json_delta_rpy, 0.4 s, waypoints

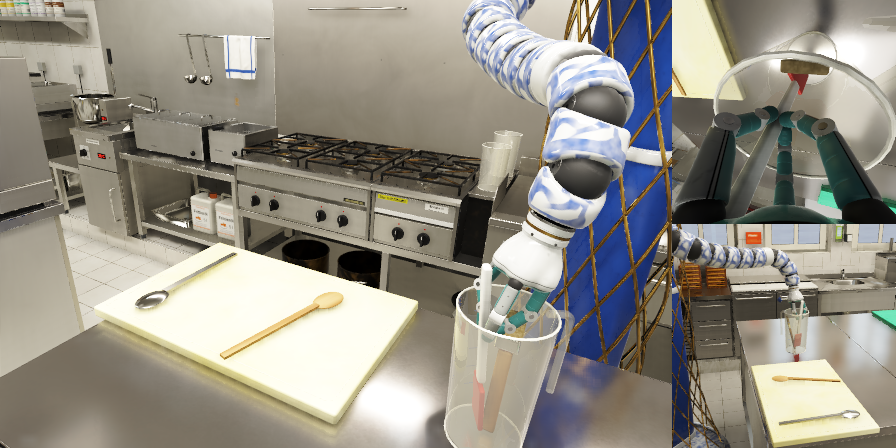R 538 450 205, 27 -9 -96, -15 98 -14, 8, tips 0 -16 146, 2 1 144, -15 10 147. Camera 916 907 585, -27 -89 -38, -96 28 3

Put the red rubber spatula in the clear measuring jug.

{"arm": {"position": {"x": 0.5, "y": 0.2, "z": 0.1}, "thumb": {"thumb_x": 0.0, "thumb_y": -1.0, "thumb_z": 0.0}, "index": {"index_x": 0.3, "index_y": 0.4, "index_z": 0.3}, "middle": {"middle_x": -1.0, "middle_y": 1.1, "middle_z": 0.1}}}
